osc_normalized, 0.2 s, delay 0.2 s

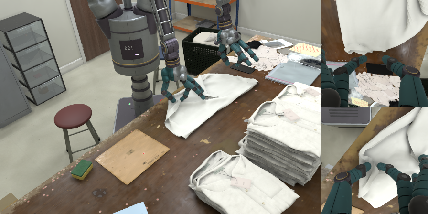R 514 275 798, 2 5 -100, -1 100 5, 21, tips 0 -27 231, 37 153 216, 0 23 233, -37 152 216. L 257 658 863, 20 17 -97, -74 -62 -26, 53, tips 0 42 232, 37 -164 207, 0 -39 235, -37 -164 207. Camera 1999 247 1851, -80 -4 -60, 2 99 -10

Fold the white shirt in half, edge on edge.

[-0.001, 0.007, 0.012, 0.000, 0.000, 0.000, 0.58, 0.000, 0.000, 0.000, 0.000, 0.000, 0.000, 0.000, -0.006, 0.001, 0.000, 0.009, -0.004, 0.000, 0.000, 0.000, 0.000, 0.000, 0.000, 0.47, 0.000, 0.000, 0.000, 0.000, 0.000, 0.000, 0.000, 0.000, 0.000, 0.000, 0.000, 0.000]
